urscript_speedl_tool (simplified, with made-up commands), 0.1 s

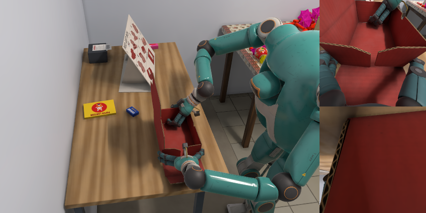R 37 904 1028, -67 74 -4, 10 4 -99, 13, tips 0 -20 129, 12 11 128, -12 9 129. L 81 889 817, -13 45 88, 99 0 15, 126, tips 0 89 137, 12 -87 137, -12 -85 139. Base. Camera 915, 0 62 78, 100 0 0

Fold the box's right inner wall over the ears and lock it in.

right: speedl(in_tool([-0.027, -0.001, -0.029, 0.00, 0.00, 0.00]), a=5)
right: rq_move(231)
right: set_thumb([0.000, -0.031, 0.005])
right: set_index([0.000, 0.000, 0.000])
right: set_middle([0.000, 0.000, 0.000])
left: speedl(in_tool([0.000, 0.000, 0.000, 0.00, 0.00, 0.00]), a=5)
left: rq_move(0)
left: set_thumb([0.000, -0.014, -0.001])
left: set_index([0.000, 0.000, 0.000])
left: set_middle([0.000, 0.000, 0.000])
set_base([0.000, 0.000, 0.00])
